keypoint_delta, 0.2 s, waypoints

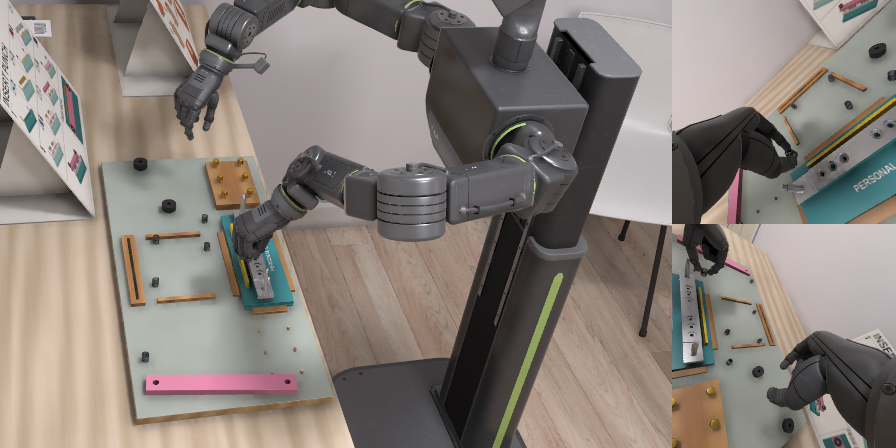R -115 1035 1530, 0 100 0, -58 0 -82, 18, tips 13 18 104, 13 61 105, 5 37 62, -8 34 56, -18 33 50. L 2 1104 1279, -1 100 0, 97 1 26, 2, tips 13 -29 104, 13 -51 105, 5 -37 59, -8 -35 53, -17 -34 48. Base. Camera 1208, 8 62 78, 99 -14 0

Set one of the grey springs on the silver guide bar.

R499500500t500500500i500500500m500500500r500500500l500500500 L520531514498499499507500501t500498499i500502499m500500500r500500500l500500500
